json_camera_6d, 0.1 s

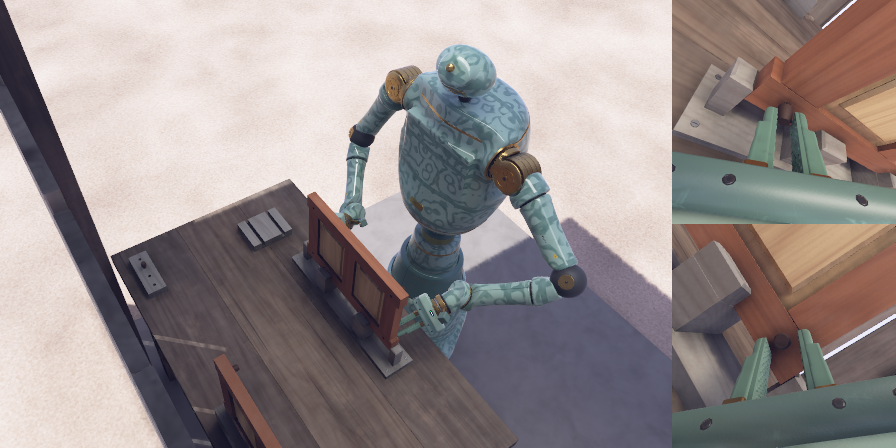R -40 71 1898, -47 53 -71, -16 -84 -52, 29. L 182 305 1698, -87 48 10, -47 -88 8, 15. Base. Camera 2388, 4 -66 -75
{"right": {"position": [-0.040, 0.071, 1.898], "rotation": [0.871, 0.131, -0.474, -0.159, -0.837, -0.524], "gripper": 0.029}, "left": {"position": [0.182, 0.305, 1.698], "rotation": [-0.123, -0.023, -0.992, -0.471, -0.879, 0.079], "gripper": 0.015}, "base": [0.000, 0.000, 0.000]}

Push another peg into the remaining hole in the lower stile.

{"right": {"position": [-0.029, 0.055, 1.910], "rotation": [0.870, 0.131, -0.475, -0.159, -0.837, -0.523], "gripper": 0.029}, "left": {"position": [0.191, 0.301, 1.706], "rotation": [-0.123, -0.022, -0.992, -0.471, -0.879, 0.078], "gripper": 0.000}, "base": [0.000, 0.000, 0.000]}
